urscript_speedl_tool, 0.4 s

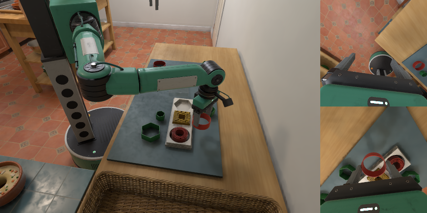R 172 546 549, 0 100 -1, -70 -1 -71, 73. L -48 368 1557, 0 100 0, 39 0 -92, 110. Base. Camera 1448, 0 66 75, 100 0 0

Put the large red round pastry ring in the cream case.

speedl(in_tool([-0.085, 0.169, 0.028, 0.00, 0.00, 0.00]), a=5) # right
rq_move(100) # right
speedl(in_tool([-0.001, 0.000, -0.001, 0.00, 0.00, 0.00]), a=5) # left
rq_move(0) # left
set_base([0.000, 0.000, 0.000])
